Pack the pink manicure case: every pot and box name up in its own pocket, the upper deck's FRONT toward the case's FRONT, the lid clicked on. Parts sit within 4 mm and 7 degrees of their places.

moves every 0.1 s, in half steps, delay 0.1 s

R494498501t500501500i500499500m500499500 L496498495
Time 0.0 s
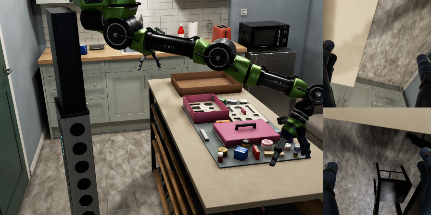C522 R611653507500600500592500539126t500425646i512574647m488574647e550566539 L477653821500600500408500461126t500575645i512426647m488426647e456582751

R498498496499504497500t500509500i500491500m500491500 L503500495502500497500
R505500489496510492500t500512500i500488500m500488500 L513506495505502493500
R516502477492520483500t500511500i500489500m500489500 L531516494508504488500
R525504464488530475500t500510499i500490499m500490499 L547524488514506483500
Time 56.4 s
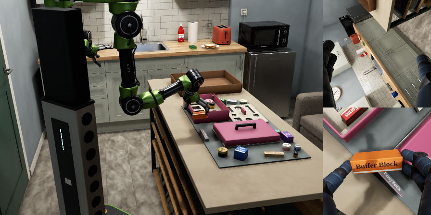C522 R548677670540590517582474449075t500453645i512545647m488545647e460644626 L405626794559545567442582496126t500575645i512426647m488426647e371644695

R472498495503562553500
R472498495496558548500
R473498494488554545500
R472500495486554541500
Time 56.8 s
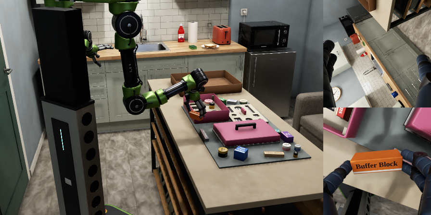C522 R543677669516598508561497421075t500453645i512545647m488545647e465644627 L405626794559545567442582496126t500575645i512426647m488426647e371644695

R472502495490564529500
R470508494494574515500
R467526492498582506500
R468546493500584500500
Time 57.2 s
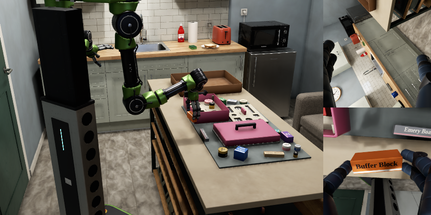C522 R538678668500600500527500404075t500453645i512545647m488545647e464644627 L405626794559545567442581496126t500575645i512426647m488426647e371644695

R473568494501574498500
R479578495501558498500
R486568495501536498500
R492548497
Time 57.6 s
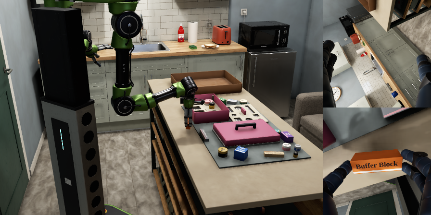C522 R534690668500600500485500401075t500453645i512545647m488545647e451643623 L405626794559545567442582496126t500575645i512426647m488426647e371644695

R497528498500506500500
R498518499500502500500
hold
hold
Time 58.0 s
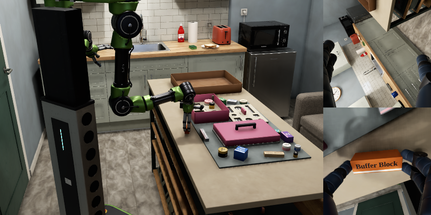C522 R533695668500600500480500402075t500453645i512545647m488545647e449643622 L405626794559545567442581496126t500575645i512426647m488426647e371644695

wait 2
Rt500503500i500498500m500497500
Rt500499500i500499500m500499500
Rt500498500i500502500m500502500
Rt500497500i500503500m500503500
Rt500497500i500505500m500505500
Rt500496500i500505500m500505500
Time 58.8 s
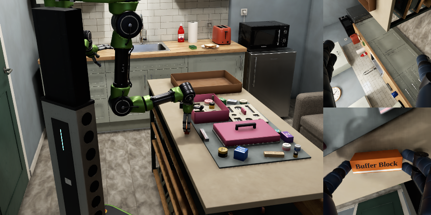C522 R533696668500600500480500402079t500450645i512547647m488547647e449643622 L405626794559545567442582496126t500575645i512426647m488426647e371644695

Rt500498500m500504500
hold
R499492497500496500500
R499476497500488500500
R499460497500474500500t500509500i500492500m500492500
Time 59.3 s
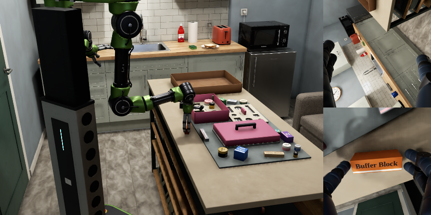C522 R533695668500600500480500402087t500447645i512551647m488551647e449643622 L405626794559545567442582496126t500575645i512426647m488426647e371644695

R498448499500456500500t500512500i500489500m500488500
R498454499500438500500t500512500i500489500m500488500
R500472500500424500500t500512500i500488500m500488500
R501488498500418500500t500512500i500488500m500488500
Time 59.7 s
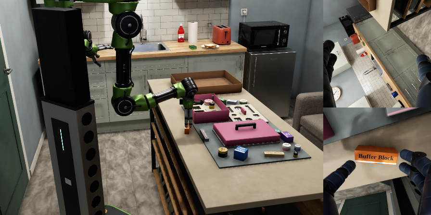C522 R533688668500600500503500400067t500458645i512542647m488542647e452644624 L405626794559545567442582496126t500575645i512426647m488426647e372644695

R499496497500416500500t500512500i500488500m500488500
R498498496502420494500t500501500i500499500m500499500
R497498498507430483500t500505499i500496499m500496499
R497498498510440471500t500501500i500498500m500499500
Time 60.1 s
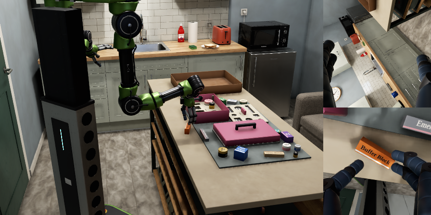C522 R534687668501600500545499410044t500469646i512531647m488530647e460644626 L405626794559545567442582496126t500575645i512426647m488426647e372644695

R492500497512444462500t500505499i500496499m500496499
R492500497507442458500t500505499i500495499m500496499
R494500498502436455500t500500501i500499500m500500501
R497500498494430455500t500502500i500498500m500498500
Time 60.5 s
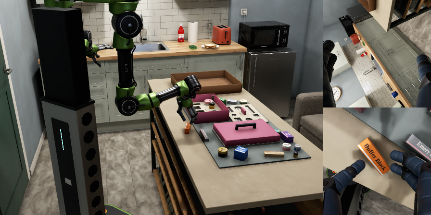C522 R533687667520598509576491436037t500473645i512528646m488528646e455644624 L405626794559545567442582496126t500575645i512426647m488426647e371644695

R497500498490426454500t500500501i500499501m500498501
R497500498484422455500t500503500i500498500m500498500
R495500497479420459500t500499500
R498498499474418463500t500499500
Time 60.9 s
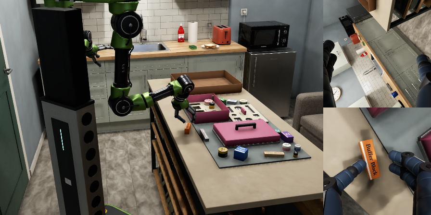C522 R533687667540590518590466474035t500474645i512526647m488526647e448643621 L405626794559545567442581496126t500575645i512426647m488426647e372644695

R500500500471418468500
R503500502469418471500
R503500499464418475500
R501498498461418478500
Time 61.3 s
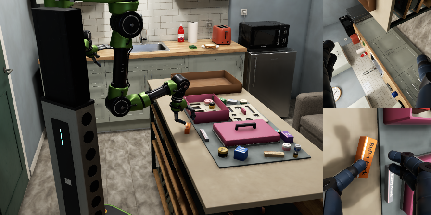C522 R533687668547585525584449518035t500473645i512525646m488526647e446642619 L405626794559545567442582496126t500575645i512426647m488426647e372644695

R499498497459420482500
R497498498459420486500
R497498498457420492500
R497498498455420498500
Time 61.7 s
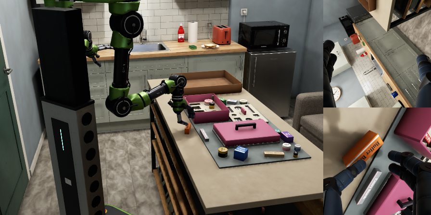C522 R534687668544586528551451570035t500473645i512525646m488526647e447643617 L405626794559545567442582496126t500575645i512426647m488426647e372644695

R498498499454420503500
R500498500454422507500
R502498501455426513500
R502498501458432519500
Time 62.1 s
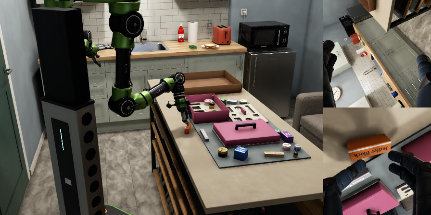C522 R533687668533592523516471594035t500473645i512525646m488526647e452643619 L405626794559545567442582496126t500575645i512426647m488426647e372644695

R502498501463438526500
R501498498466442528500
R503498499472444530500
R501498498479438524500
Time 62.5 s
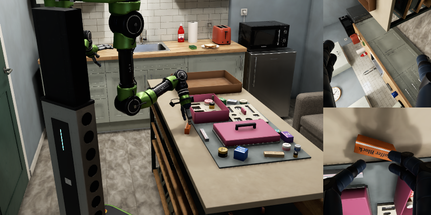C522 R533687668515598510478494597035t500473645i512525646m488526647e458644624 L405626794559545567442582496126t500575645i512426647m488426647e372644695

R500498500488428514500
R498500499494420505500
R497500498499416502500
R497498498500416500500
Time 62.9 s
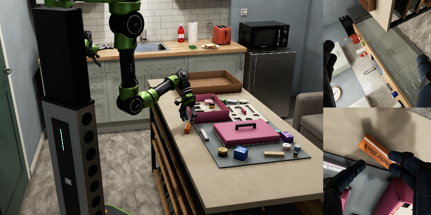C522 R534687668500600500438500578035t500473645i512525646m488526647e459644625 L405626794559545567442581496126t500575645i512426647m488426647e371644695

R499498497501418498500
R499500497501426498500
R499506497501438498500
R498510499501456498500
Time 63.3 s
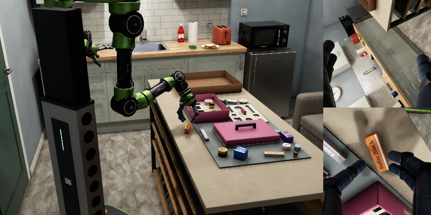C522 R533686668500600500411500545035t500473645i512525646m488526647e453643619 L405626794559545567442582496126t500575645i512426647m488426647e371644695

R498516499501474498500
R498516499
hold
hold
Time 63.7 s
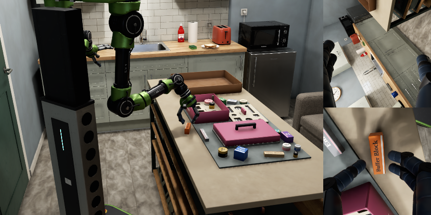C522 R533689668500600500402500520035t500473645i512525646m488526647e450643617 L405626794559545567442582496126t500575645i512426647m488426647e372644695

hold
hold
R498512499
R498524499501500503500
R498530499
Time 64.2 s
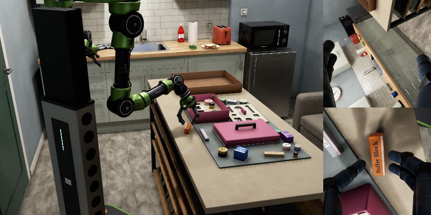C522 R533690668501600500402501520035t500473645i512525646m488526647e449643617 L405626794559545567442582496126t500575645i512426647m488426647e372644695

R498526499t500504500i500497500m500496500
R498516499t500505500i500496500m500495500
Ri500496500m500495500
Rt500505500i500496500m500495500
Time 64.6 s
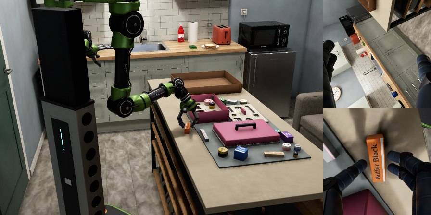C522 R533695668499600500402499520030t500476645i512523646m488523647e449643617 L405626794559545567442582496126t500575645i512426647m488426647e372644695

R498500499t500505500i500496500m500495500
Rt500505500i500496500m500495500
Rt500499500i500499500m500500499
Rt500503499i500499500m500498499
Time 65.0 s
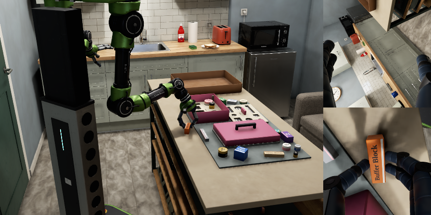C522 R533695668499600500402499520022t500480646i512520647m488519647e449643617 L405626794559545567442582496126t500575645i512426647m488426647e371644695

Rt500507497i500496498m500495498
Rt500510496i500494498m500493498
R499496497
R499484497t500507498m500493498
R498466499
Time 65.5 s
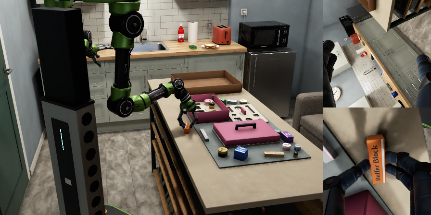C522 R533695668499600500402499520020t500482645i512519646m488519646e449643617 L405626794559545567442582496126t500575645i512426647m488426647e372644695

R499438504500502500500
R503412514500508500500
R507394539501518503500
R514390565503528507500
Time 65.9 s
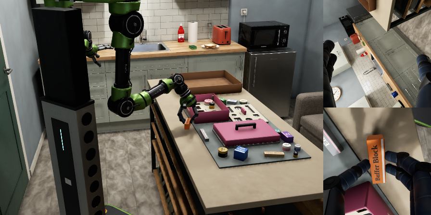C522 R533688668499600500402499521020t500481645i512519646m488519646e451643618 L405626794559545567442582496126t500575645i512426647m488426647e371644695

R520402594505540511500
R523420615505550513500
R527448630505556513500
R527470637509558511500
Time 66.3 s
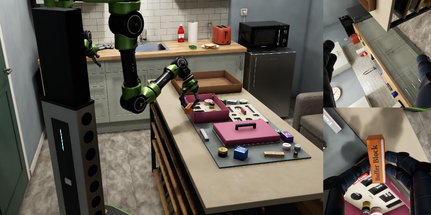C522 R536669683495600503409494542020t500481645i512519646m488519646e466644632 L405626794559545567442582496126t500575645i512426647m488426647e372644695

R528486640517556504500
R526494639526552498500
R524498638532550495500
R524502638533552498500
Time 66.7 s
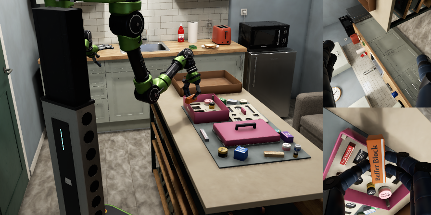C522 R542666708494599513428486568020t500481645i512519646m488519646e481639650 L405626794559545567442581496126t500575645i512426647m488426647e371644695

R525514636530556506500
R527530630523558513500
R525552616507558522500
R521566597495554525500
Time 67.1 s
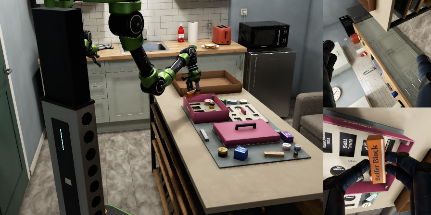C522 R546668732499595531454472584020t500481645i512519646m488519646e488632663 L405626794559545567442582496126t500575645i512426647m488426647e371644694

R515574566493542522500
R509574540495528514500
R503560517
R499538504
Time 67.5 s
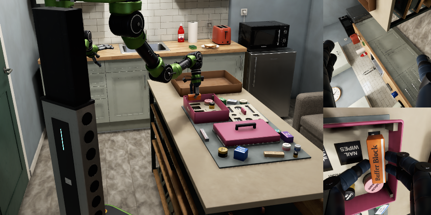C522 R549679745496596529480471594020t500481645i512519646m488519646e498620677 L405626795559545567442581496126t500575645i512426647m488426647e371644694

R498518499
R499506497
hold
hold
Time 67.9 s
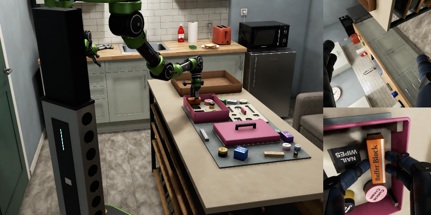C522 R549685747495596529484471594020t500481645i512519646m488519646e499619678 L405626794559545567442582496126t500575645i512426647m488426647e371644694

R498502499503500499500
R498502499506498499500
R497506498506498499500
R499508497506498499500
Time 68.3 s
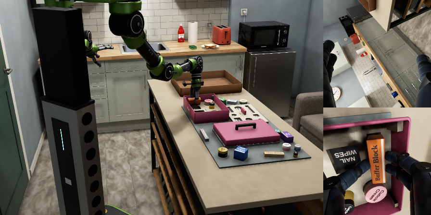C522 R549686747495595530484470594020t500481645i512519646m488519646e498620677 L405626794559545567442582496126t500575645i512426647m488426647e371644694

R498516499
R498520499
R497516501
hold
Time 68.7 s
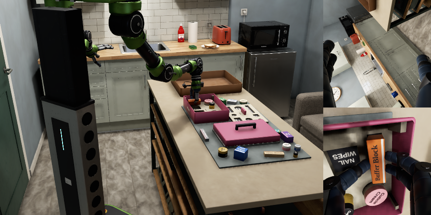C522 R549688747495595532483468593020t500481645i512519646m488519646e498620676 L405626794559545567442582496126t500575645i512426647m488426647e371644694

hold
hold
Rt500505499i500495499m500495499
Rt500502500i500498500m500498500
Rt500499500i500501500m500501500
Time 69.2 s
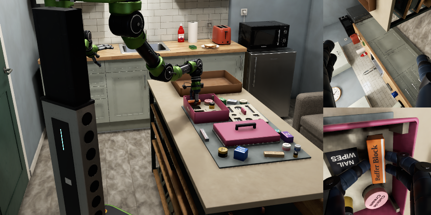C522 R549690747495595532483468593020t500481645i512519646m488519646e498620677 L405626794559545567442582496126t500575645i512426647m488426647e371644694

Rt500498500i500502500m500502500
Ri500503500m500503500
hold
Rt500499500
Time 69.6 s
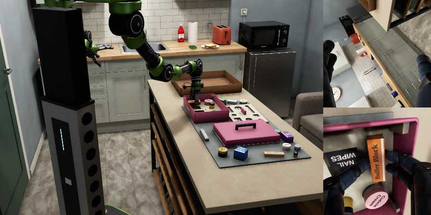C522 R549690747495595532483468593025t500479645i512522647m488521647e498620677 L405626794559545567442582496126t500575645i512426647m488426647e371644694

Rt500498500
R501496496t500498500
R504482483498498499500
R508464464498496499500t500496500i500503500m500504500
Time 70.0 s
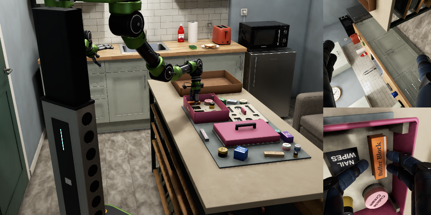C522 R549689747495595532483468593028t500477645i512523647m488522647e498620677 L405626794559545567442582496126t500575645i512426647m488426647e371644694

R518440432497490498500t500487500i500512500m500512500
R525426400498484496500t500485500i500515500m500515500
R531436373497480493500t500488500
R535458354496478492500
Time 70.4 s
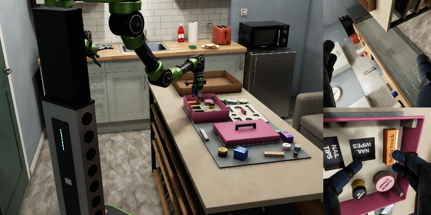C522 R553679735495595530476469592052t500465645i512534647m488534647e496625670 L405626794559545567442582496126t500575645i512426647m488426647e371644694

R538480346492478494500
R539492345487480498500
R540498346484480501500
R540500346484480501500
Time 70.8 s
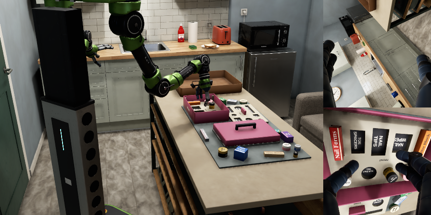C522 R559676709494597525464474590059t500461645i512538647m488538647e493633656 L405626794559545567442582496126t500575645i512426647m488426647e371644694

R540500346487480501500
R539500345489480498500
R539498345491480496500
R539498345490478493500
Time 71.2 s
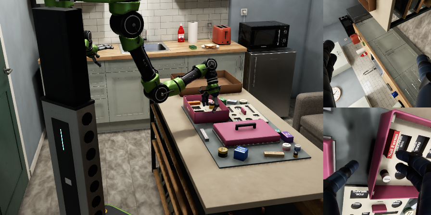C522 R566676683491598518453480586059t500461645i512538647m488538647e491637646 L405626794559545567442582496126t500575645i512426647m488426647e371644695

R539498345490478493500
R538498346492478494500
R538498346492478494500
R538500346492478494500
